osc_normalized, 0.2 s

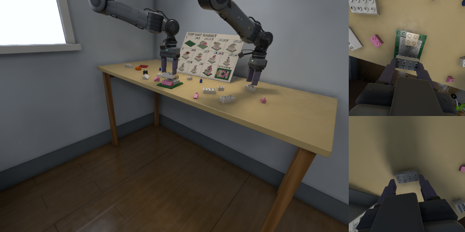R 478 -380 789, 0 0 -100, -75 -66 0, 62. L 182 -37 819, -1 0 -100, 17 -99 0, 57. Base. Camera -490 -669 1026, 67 58 -46, 67 -74 5

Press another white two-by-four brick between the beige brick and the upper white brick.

[0.000, 0.000, 0.000, 0.000, 0.000, 0.000, -0.33, -0.003, -0.003, -0.046, 0.000, 0.000, 0.000, 0.01, 0.000, 0.000, 0.000]
